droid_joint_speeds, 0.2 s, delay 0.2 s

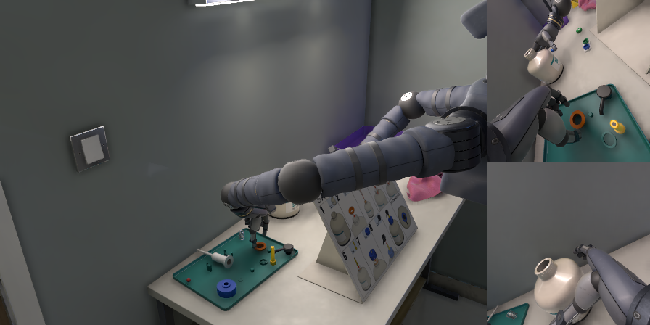R joints 76 15 -122 80 -27 -40 -157, 637 70 86, 31 87 -39, 94 -33 0, 96, tips 15 -30 113, 21 123 113, 4 123 114, -13 124 110, -29 119 91. L joints 79 56 -108 71 135 -49 -83, 550 325 44, 0 0 -100, -27 96 0, 35, tips 15 -12 125, 15 -81 125, 6 -43 74, -10 -40 66, -22 -39 60. Torso joints 728. Base. Camera -217 1121 775, 66 -64 -40, -71 -70 -6

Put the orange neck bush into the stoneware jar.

[0.00, 0.00, 0.00, 0.00, 0.00, 0.00, 0.00, 0.00, 0.000, 0.000, 0.000, 0.000, 0.000, 0.000, 0.000, 0.000, 0.000, 0.000, 0.000, 0.000, 0.000, 0.000, 0.000, -0.14, -0.06, 0.05, -0.11, 0.03, 0.03, -0.10, 0.64, 0.000, 0.000, 0.000, 0.000, 0.000, 0.000, 0.000, 0.000, 0.000, 0.000, 0.000, 0.000, 0.000, 0.000, 0.000, 0.000, 0.000, 0.000, 0.00]
